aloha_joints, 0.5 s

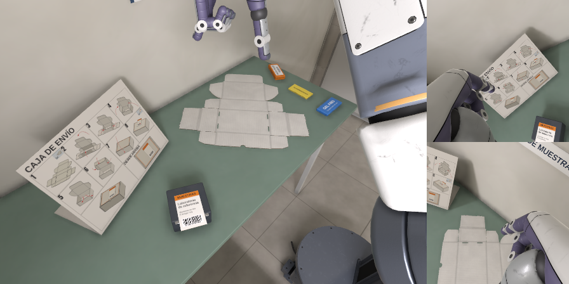R joints 111 38 -73 83 -88 91 -126, 587 -143 538, -15 29 -95, 99 1 -16, 72, tips 15 -12 123, 15 106 124, 6 44 74, -10 40 66, -22 39 59. L joints 122 54 -79 90 87 -97 36, 547 302 580, 0 0 -100, -100 0 0, 72, tips 15 12 123, 15 -106 124, 6 -44 74, -10 -40 66, -21 -39 60. Torso joints 813. Base. Camera 376 631 764, 34 -57 -75, -86 -51 0
[2.132, 0.937, -1.377, 1.575, 1.521, -1.697, 0.630, 0.75, 0.015, 0.012, 0.123, 0.015, -0.106, 0.124, 0.006, -0.044, 0.074, -0.010, -0.040, 0.066, -0.021, -0.039, 0.060, 1.934, 0.660, -1.281, 1.453, -1.536, 1.586, -2.193, 0.75, 0.015, -0.012, 0.123, 0.015, 0.106, 0.124, 0.006, 0.044, 0.074, -0.010, 0.040, 0.066, -0.022, 0.039, 0.059, 0.813, 0.000, 0.000, 0.000]

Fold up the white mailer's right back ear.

[2.132, 0.937, -1.377, 1.575, 1.521, -1.697, 0.630, 0.75, 0.015, 0.012, 0.123, 0.016, -0.106, 0.124, 0.006, -0.044, 0.074, -0.010, -0.040, 0.067, -0.021, -0.039, 0.060, 1.723, 0.711, -1.244, 1.496, -1.111, 1.317, -1.800, 0.75, 0.015, -0.012, 0.123, 0.016, 0.106, 0.124, 0.006, 0.044, 0.074, -0.010, 0.040, 0.066, -0.022, 0.039, 0.059, 0.813, 0.000, 0.000, 0.000]
